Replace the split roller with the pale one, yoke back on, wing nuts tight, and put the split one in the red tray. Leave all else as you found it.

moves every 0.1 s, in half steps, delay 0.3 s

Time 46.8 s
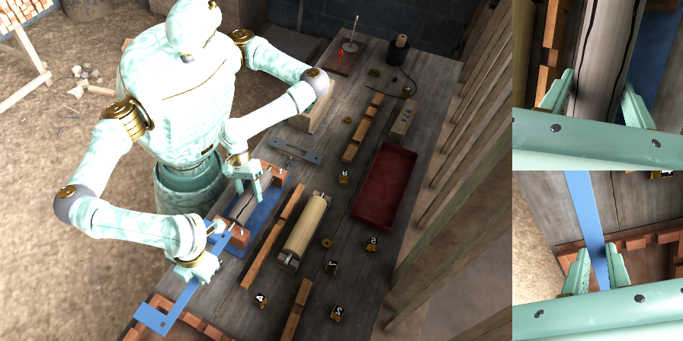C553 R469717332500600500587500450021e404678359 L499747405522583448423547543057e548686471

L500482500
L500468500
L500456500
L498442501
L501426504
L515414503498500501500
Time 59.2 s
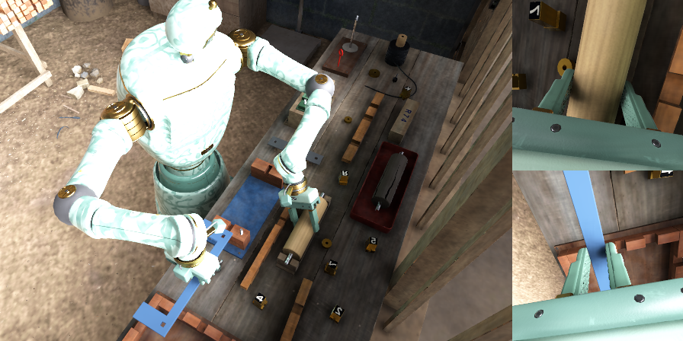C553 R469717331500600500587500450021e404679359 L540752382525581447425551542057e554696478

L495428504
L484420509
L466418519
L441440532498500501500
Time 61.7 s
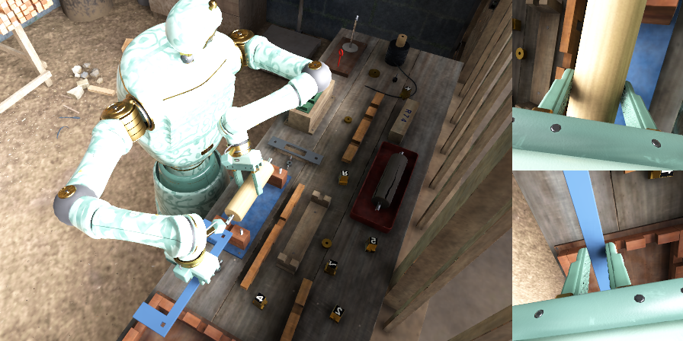C553 R469717332500600500586500450021e404679359 L499737405521583448423547543057e548681472

L500526503
L498522504
L498516504
L500512503
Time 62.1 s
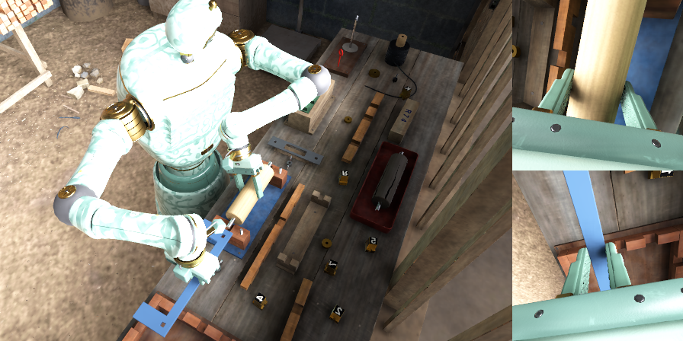C553 R469717332500600500587500450021e404679359 L499743405522583449423547543057e548685472

L498504501
hold
hold
L500500500500500500511
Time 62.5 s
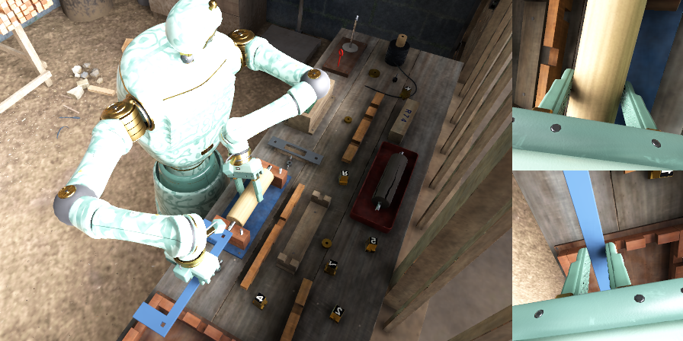C553 R469717332500600500587500450021e404679359 L499747406522583449423547543057e548687471

hold
hold
L500500503
L498494507
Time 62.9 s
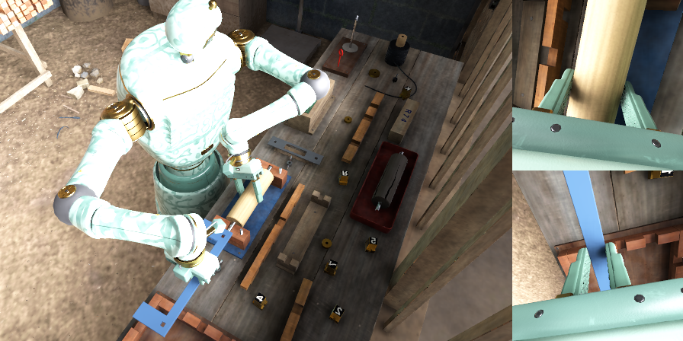C553 R469717332500600500586500450021e404679359 L499747405522583448423547543068e548687471

L495482512e498470501
L492466515e494450502
L492448515e498454507
L495434522501498502503
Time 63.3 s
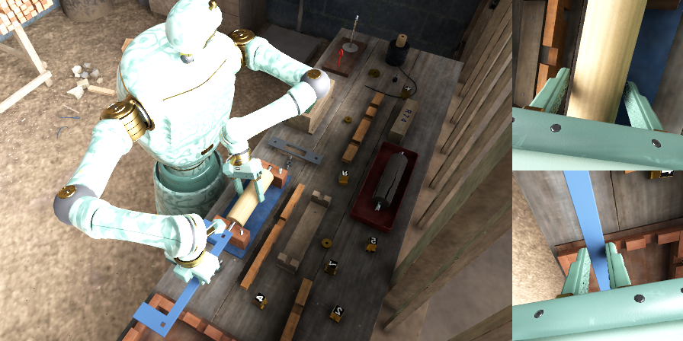C553 R469717332500600500587500450021e404679359 L499746406522583448423547543068e548685471

L506426534505496503500
L523438551511494506495
L544470570518492511500
R507498515 L559494581520490514491
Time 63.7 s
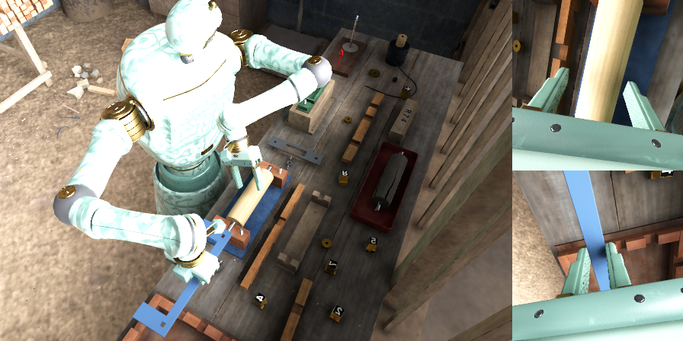C553 R469717331500600500587500450021e404679359 L499732412522584450422546543071e549674475

R520500536 L563504583523488515500
R534500558 L564506584525486513496
R544502576 L563506586523486515500
R547504586 L563506586523488515495
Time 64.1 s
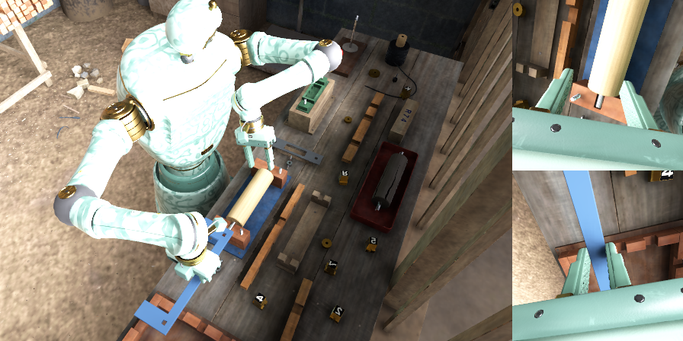C553 R471718335500600500586500450021e405679359 L511729428517592464415532543061e560673491

R549504587 L563506586525488513500
R549504585 L562504584525488513495
R549504585e551516501 L562504584523488515500
R549502585e554514504 L554504572522488513500
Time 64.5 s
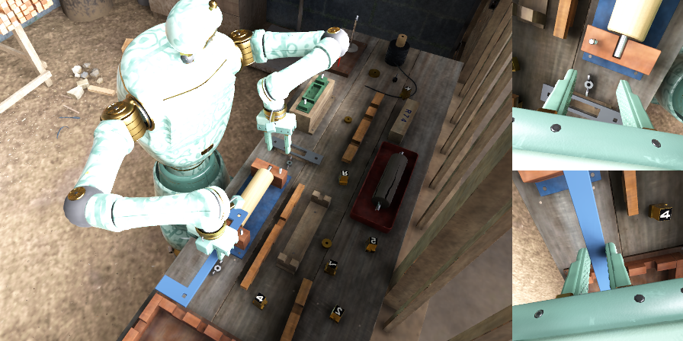C553 R482719352500600499586500450021e411680359 L525730446510598482409516538052e567676511

R547504586 L541502557518490511500
R547504586503498500500 L527500538511494506500
R549504585 L512502516
R549506582 L501500504503500500497
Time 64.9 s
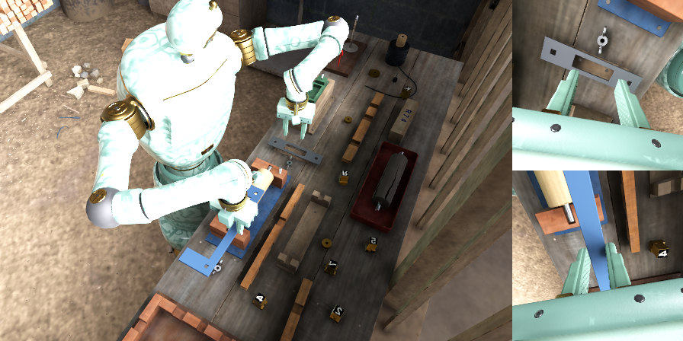C553 R493720371500600499586500449021e424682359 L537731461501600497405501532047e568677528

R549506585
R545512580
R539528570
R527540550
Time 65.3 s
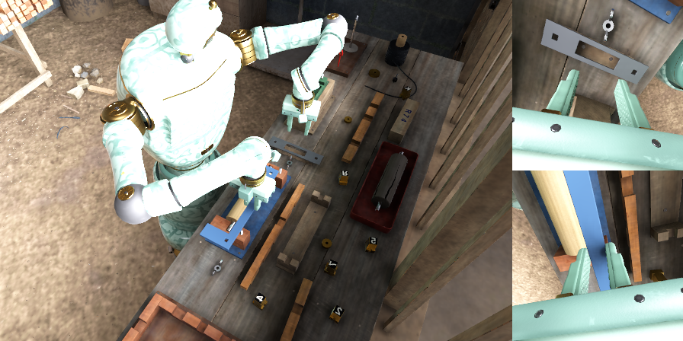C553 R504722390499600500587501450021e439683364 L538731463500600500405500531044e568677530

R511544522e515540505
R500534503
R499516498
hold
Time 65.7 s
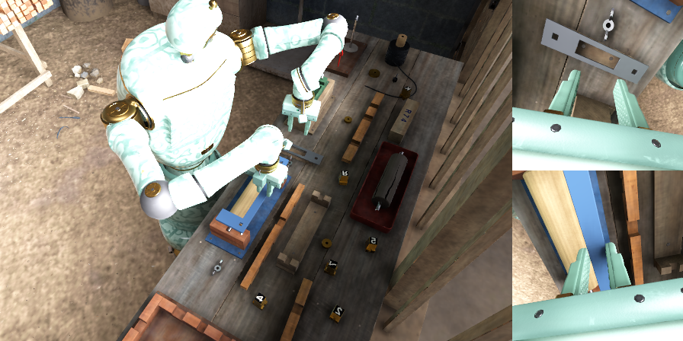C553 R511730400499600500587501450021e448689368 L538731463500600500405500531044e568677529

hold
hold
R496500501
R497504503
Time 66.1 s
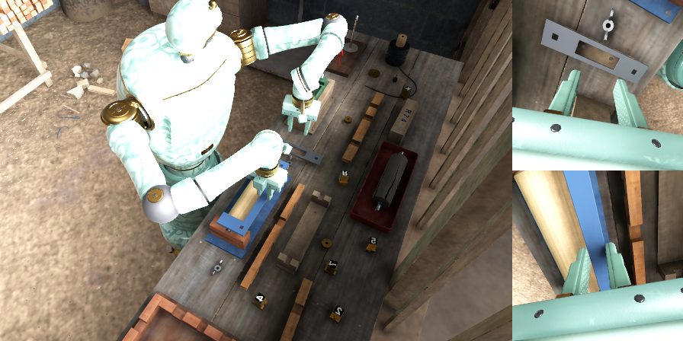C553 R511733400500600500587500450021e448691367 L538731463500600500405500531044e568677530

R498508501
R498514501
R498522501
R498526501
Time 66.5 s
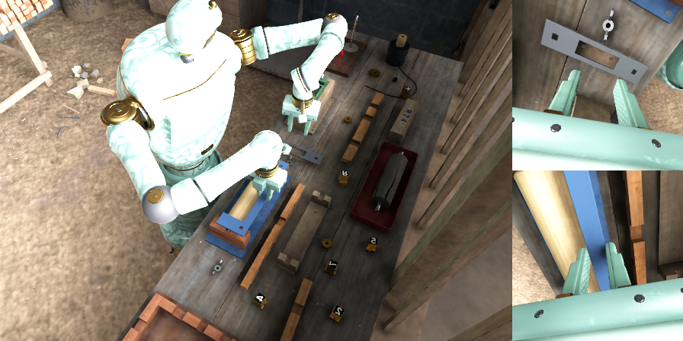C553 R510734400500600500587500450021e448692367 L538731463500600500405500531044e568677530

R500520500
R498514501
R498506501
hold
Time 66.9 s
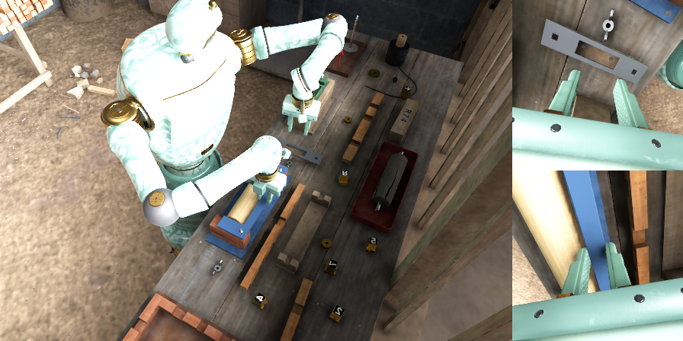C553 R511740400500600500587500450021e447695367 L538731463500600500405500531044e568677530

hold
hold
R498500501500500500510
R498500501500500500504
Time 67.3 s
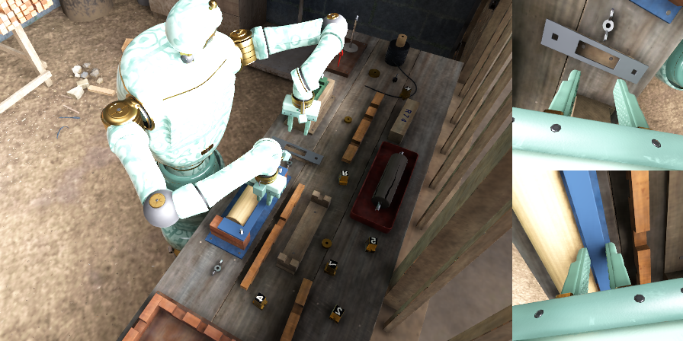C553 R511741400500600500587500450021e447696367 L538731463500600500405500531044e568677530

hold
R497500500
R497494500
R500488500
R502478499
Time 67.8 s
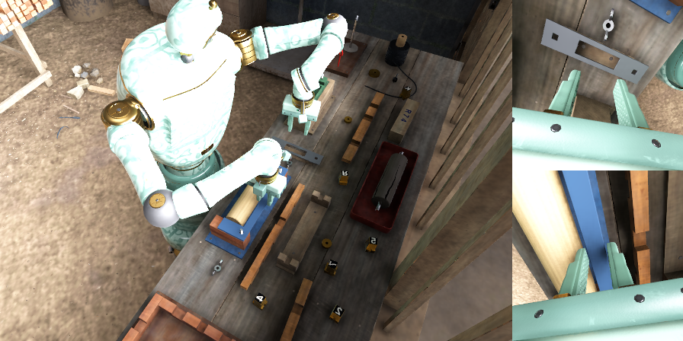C553 R511741400500600500587500450025e447696367 L538731463500600500405500531044e568677530

R500466500
R495460494
R487458485
R473468465500502500505
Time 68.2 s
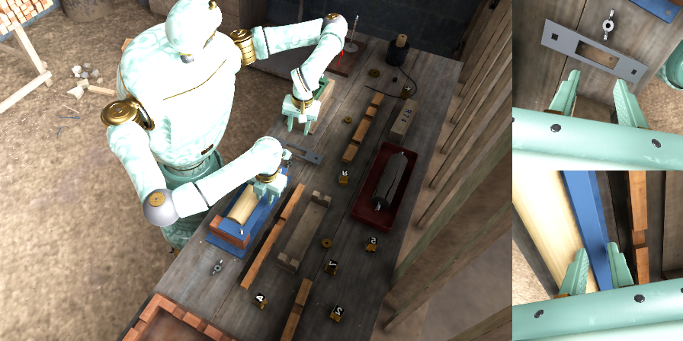C553 R511737400500600500587501450025e448693367 L538731463500600500405500531044e568677529

R458486441
R446496428500502500506 L495502491
R442498423e424502473 L490510477
R442500420500500500504e422504477 L483516462
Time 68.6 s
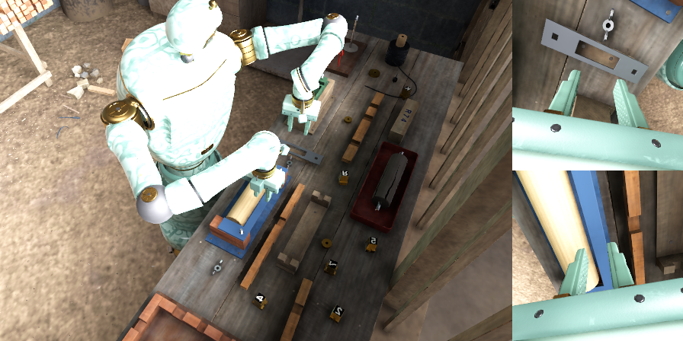C553 R507730394500600500586500450030e440688364 L538731463500600500405500531044e568677530

R444500422e428500483 L477520451499500498500
R444498422498502501503 L477520451
R443500425 L482516463
R443502425498502501503 L489510478500500500500
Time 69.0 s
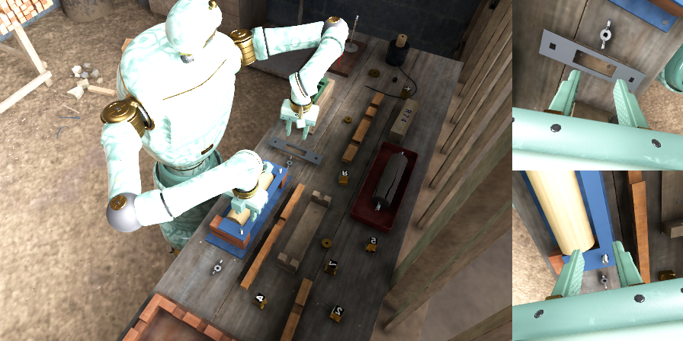C553 R494730377501600501586500449037e423689359 L536734457500600500405500531044e568678520

R445504423
R456512440
R475528468
R491530489
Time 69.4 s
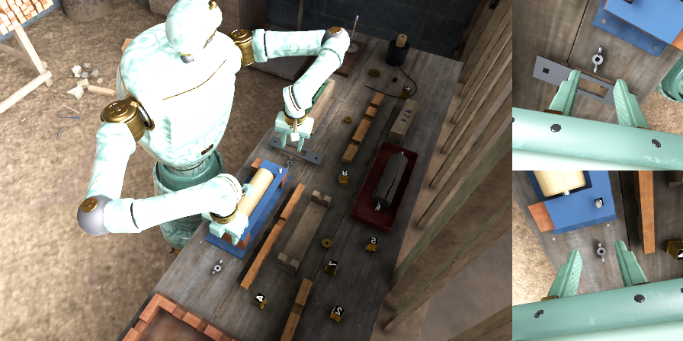C553 R481730360500600500585500448043e409688358 L532737450500600500405500531044e568679513

hold
hold
hold
hold
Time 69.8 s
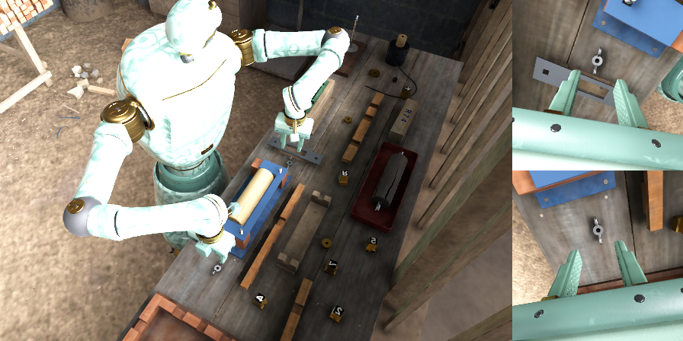C553 R476736353500600500585500448043e405690358 L532737450500600500405500531044e568679513

R500530500499502498496 L500530500500500500496
R500560503499502498491 L500560500500500500491
R498578501 L500578500
R500578500 L501580502
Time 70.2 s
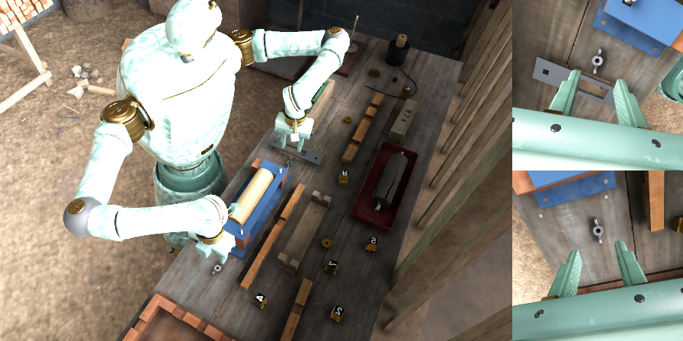C553 R477736353500600500585500448043e405691358 L532738450500600500405500531043e568681513

R498564501 L501566502
R500542503502502499500 L500540500
R498520501 L498518501
R500504500500500500500
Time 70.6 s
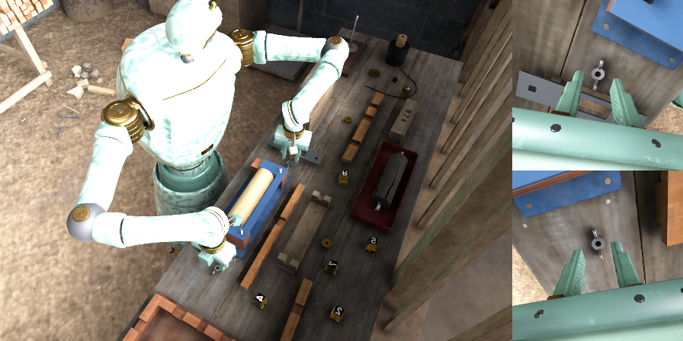C553 R477753353500600500585500447034e404699358 L532755450500600500405500531035e569690512

hold
R498498501500500500466 L500498500502500499466
hold
hold
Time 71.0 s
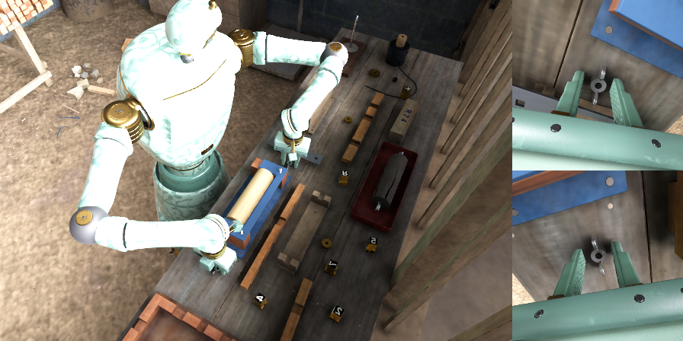C553 R477757353500600500585500447034e405700358 L532759450500600500405500531035e569692512

hold
hold
hold
R500486500 L498488501
R500472500 L498472501
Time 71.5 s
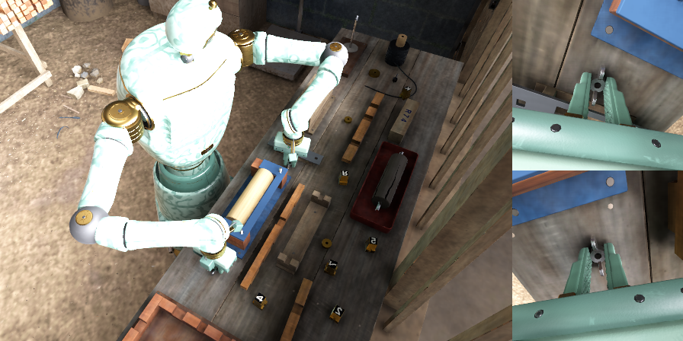C553 R477757353500600500585500447018e404700358 L532758449500600500405500531018e569691511

R498454501 L498454501
R498438501 L498436501498500501500
R501418502500498500500 L497416500
R505408506498494501500 L493408492500496500500
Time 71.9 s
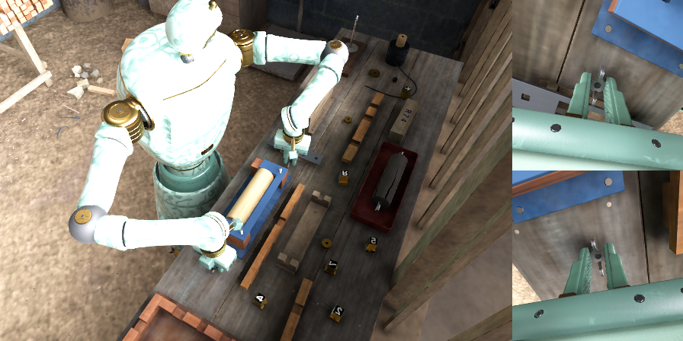C553 R477752353500600500585500447018e404698358 L532753450500600500405500531018e569688512

R515422521498484501500 L483422467500486500500
R526450533500474500500 L470446441500476500500
R533474538500468500500 L465472425500470500500
R534490542500466500500 L463490423500468500500
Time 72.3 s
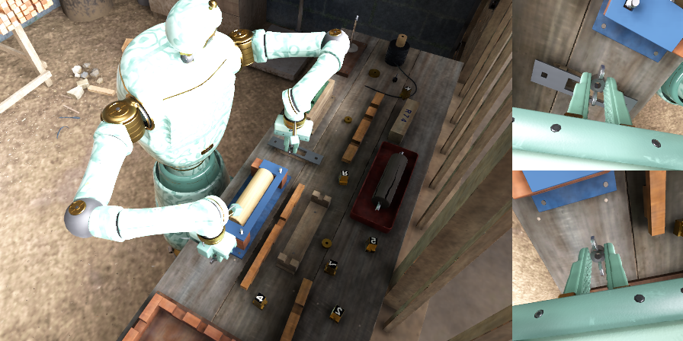C553 R478734356500600499588499452018e407689358 L531735446500600499404500527018e567679510

R534496542500466500500 L472510443500476500500
R534498542500466500500 L483522465497486500500
R534498542500466500500 L493518485497494500500
R532500541500468500500
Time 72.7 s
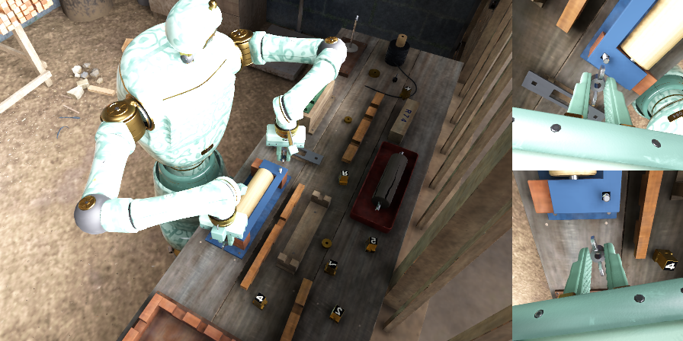C553 R486730364500600499597500476018e415686358 L523732431500600501400500506018e561677493

R523510530502476499500
R514520520502484499500e517518501
R505516509
L500498500
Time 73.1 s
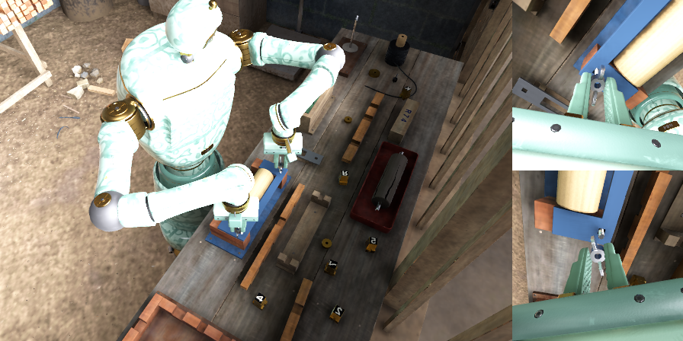C553 R493731372500600499600500498018e422685359 L522735429500600499400500503018e561679491

R498498501
hold
L498500501
R500504500 L498506501
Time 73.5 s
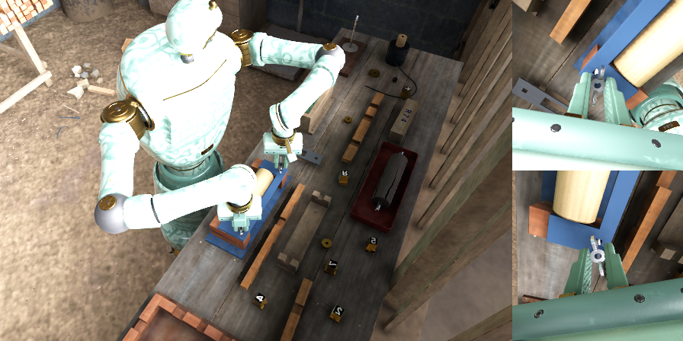C553 R494733373500600500600500502018e423687359 L522734429500600500400500503018e561679491

R498512501 L500512500
R498516501 L500516500
R498520501 L500516500
R498526501 L498516501
R500530503 L498514501
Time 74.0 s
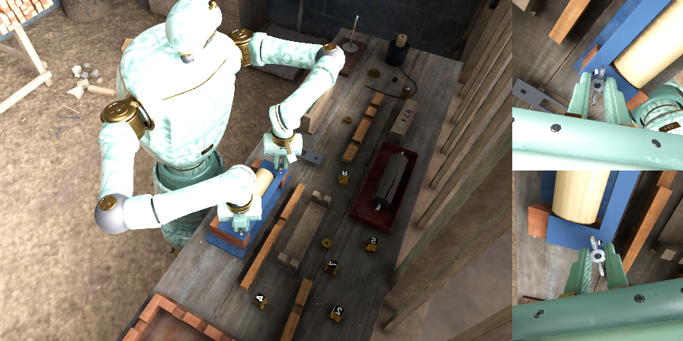C553 R494734373501600499600499502018e423688359 L522736429500600499400500503018e561680491

R498520501
L500504503
hold
hold
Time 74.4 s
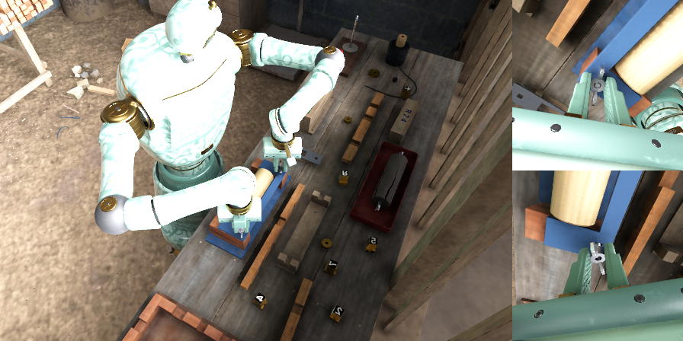C553 R494736373501600499600499501018e423689359 L522739429500600499400500503018e561682491

R500508500
R500502500500498503500
R500500500490498501500
R500498500477500498500
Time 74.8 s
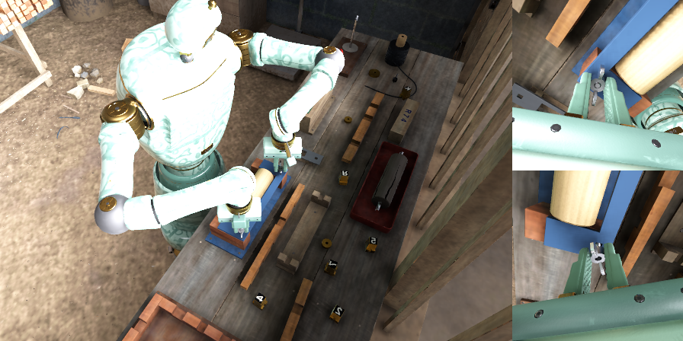C553 R494736373501600499600499501018e423689359 L522739429500600499400500503018e561682491

R500498500472500498500
R498498501470500499500
R498498501469500500500
R500498503473500499500
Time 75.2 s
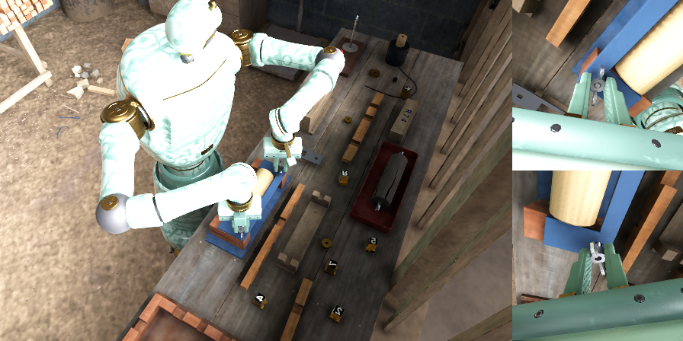C553 R494736373501599488600500502018e425686359 L522739429500600499400500503018e561682491

R501498502483500499500
hold
hold
hold
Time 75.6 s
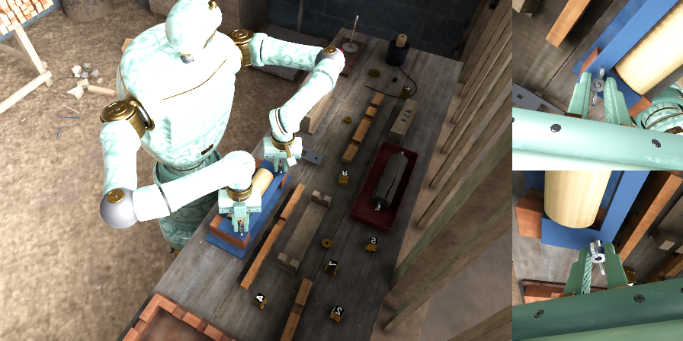C553 R494736374501595467600500502018e428683360 L522739429500600499400500503018e561682491

R498500501502500496500
R498502501505500493500
R500504500
R500504500
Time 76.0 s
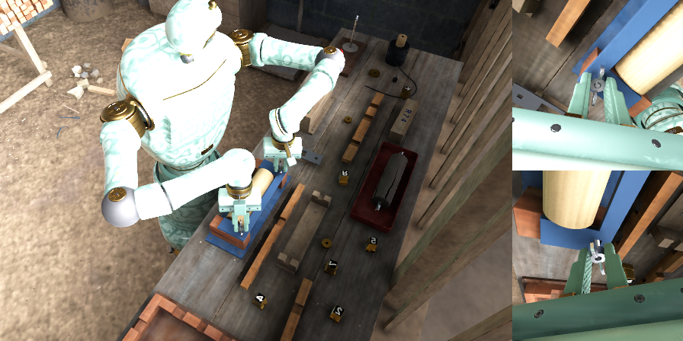C553 R494736373502594467600499502018e428683360 L522739429500600499400500503018e561682491

R500504500
R498504501
R498504501
R500504500
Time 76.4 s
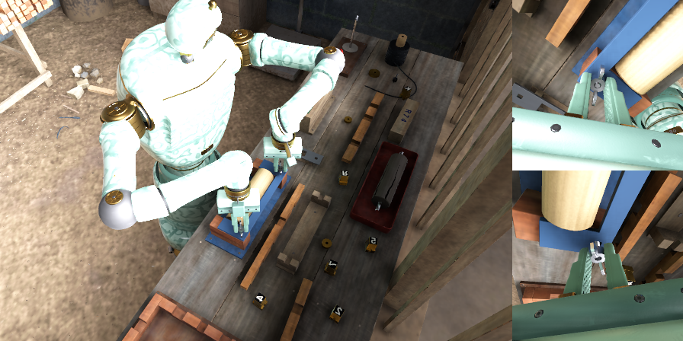C553 R494737373504595468600497502018e426685360 L522739429500600499400500503018e561682491

R500504500
R498504501
hold
hold
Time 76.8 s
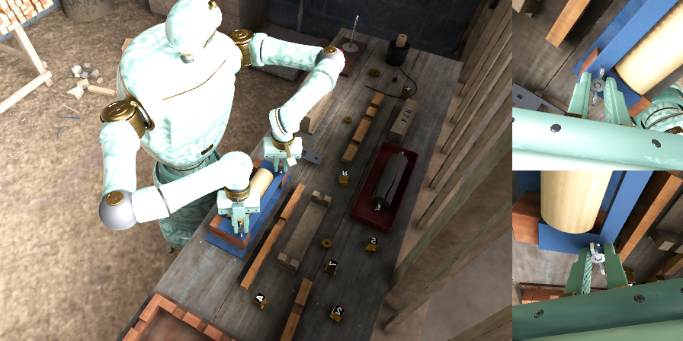C553 R494738373504595468600497502018e427685360 L522739429500600499400500503018e561682491

R498502501500500500510
R498500501503500500509
R500498500513500502500
R501498502523500502500
